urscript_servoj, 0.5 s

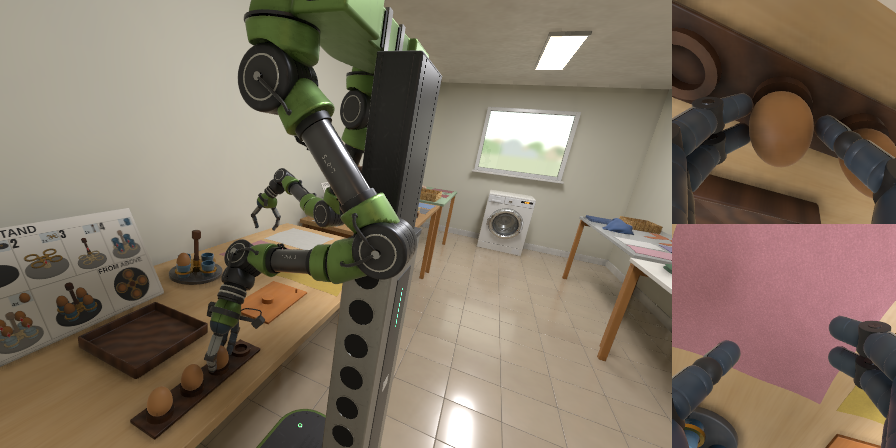R joints 23 11 97 31 -83 130, 555 -356 958, 0 0 -100, -86 -51 0, 61, tips 0 -39 145, 12 39 147, -12 38 146. L joints 2 -49 126 -40 -87 -61, 148 299 862, 13 5 -99, -38 92 0, 42, tips 0 30 145, 12 -29 147, -12 -29 147. Torso joints 728. Base. Camera -336 763 1381, 42 -87 -26, -88 -46 11
servoj([0.3947, 0.1969, 1.6957, 0.5476, -1.4466, 2.2726]) # right
rq_move(132) # right
set_thumb([0.000, -0.039, 0.145]) # right
set_index([0.012, 0.039, 0.147]) # right
set_middle([-0.012, 0.038, 0.146]) # right
servoj([0.0288, -0.8593, 2.2052, -0.6915, -1.5261, -1.0614]) # left
rq_move(169) # left
set_thumb([0.000, 0.030, 0.145]) # left
set_index([0.012, -0.029, 0.147]) # left
set_middle([-0.012, -0.029, 0.147]) # left
set_torso([0.728])
set_base([0.000, 0.000, 0.0000])

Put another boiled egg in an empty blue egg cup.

rq_move(131) # right
set_thumb([0.000, -0.040, 0.145]) # right
set_middle([-0.012, 0.039, 0.146]) # right
servoj([0.0261, -0.8592, 2.2083, -0.6909, -1.5301, -1.0614]) # left
rq_move(210) # left
set_thumb([0.000, 0.021, 0.144]) # left
set_index([0.012, -0.023, 0.145]) # left
set_middle([-0.012, -0.023, 0.145]) # left
set_base([0.000, 0.000, -0.0001])
